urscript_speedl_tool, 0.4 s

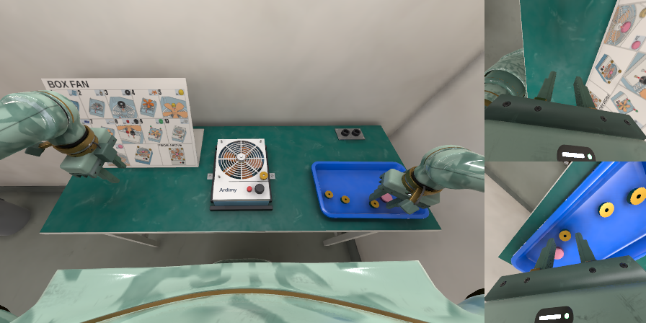R 428 513 178, 0 100 0, -86 0 51, 39. L -348 423 229, 0 100 0, 4 0 100, 36. Base. Camera 564, 0 85 53, 100 0 0

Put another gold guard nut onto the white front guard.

speedl(in_tool([-0.004, -0.001, 0.046, 0.00, 0.00, 0.00]), a=5) # right
rq_move(165) # right
speedl(in_tool([0.000, 0.000, 0.000, 0.00, 0.00, 0.00]), a=5) # left
rq_move(172) # left
set_base([0.000, 0.000, 0.000])
